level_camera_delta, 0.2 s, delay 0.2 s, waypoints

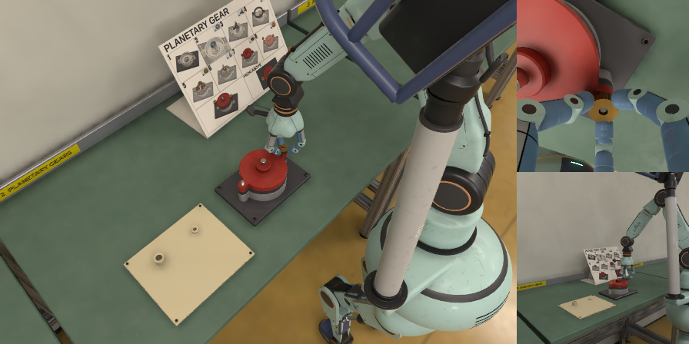R 62 871 708, 0 100 0, 74 0 67, 20, tips 0 -18 145, 17 8 145, -15 10 146. Base. Camera 969, 0 81 58, 100 1 0

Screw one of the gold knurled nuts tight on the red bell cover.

R501497500500505500480t500503498i494498497m505496497 B500500500
